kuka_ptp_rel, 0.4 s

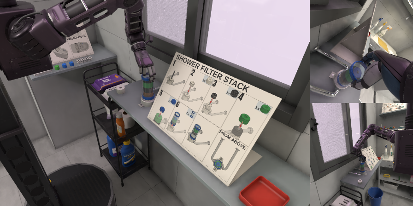R joints 119 21 -146 105 101 -79 165, 456 -206 140, 0 0 -100, -16 -99 0, 54, tips 13 6 105, 20 73 105, 5 72 105, -8 34 55, -18 33 49. Torso joints 727. Base. Camera -27 -880 587, 50 64 -58, 79 -61 -1

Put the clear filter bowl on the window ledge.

PTP_REL {A1 2.96, A2 4.40, A3 -1.02, A4 12.35, A5 -20.11, A6 5.26, A7 -11.19}
GRIP(36.5)
SET_thumb({thumb_x 0.5, thumb_y 10.5, thumb_z -1.8})
SET_index({index_x -1.0, index_y -6.1, index_z -0.3})
SET_middle({middle_x -0.2, middle_y -6.0, middle_z -0.2})
SET_ring({ring_x 0.0, ring_y 0.0, ring_z -3.3})
SET_little({little_x 0.5, little_y 0.0, little_z -2.2})
